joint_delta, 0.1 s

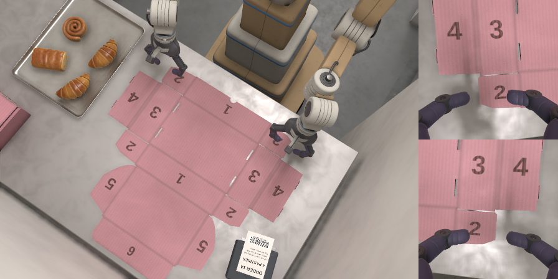R joints 11 -4 -11 94 -17 -90 119, 423 -163 71, 26 8 -96, 0 -100 -9, 45, tips 0 -31 130, 0 30 130. L joints 14 -5 1 92 23 -91 64, 443 265 72, 26 -10 -96, -6 -99 8, 45, tips 0 31 130, 0 -31 131. Torso joints 667. Base. Camera 780 220 1360, -18 -12 -98, -53 85 -1

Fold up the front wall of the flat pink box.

R503508492470505529503500t500500500i500500500 L498489514477495527491501t500500500i500499500 B500500500
